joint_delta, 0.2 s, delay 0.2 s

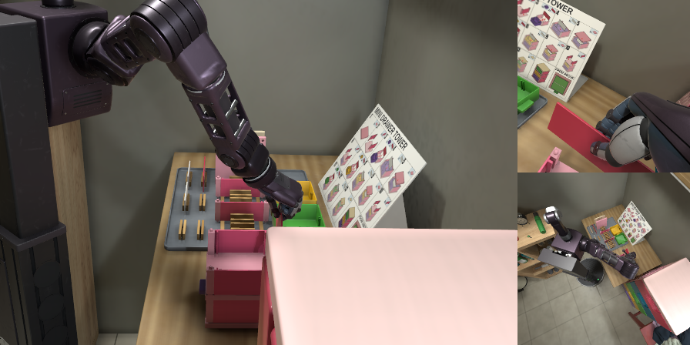R joints 42 125 -101 127 -17 -19 149, 211 -474 986, 20 21 -96, 68 -73 -2, 0, tips 13 31 104, 19 44 105, 6 42 105, -9 35 48, -18 35 44. Torso joints 755. Base. Camera -585 -1059 1525, 70 57 -42, 65 -76 5

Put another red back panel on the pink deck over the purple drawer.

R709558293505309480461500t500508498i499497499m500496498r500500500l500500500 B500500500
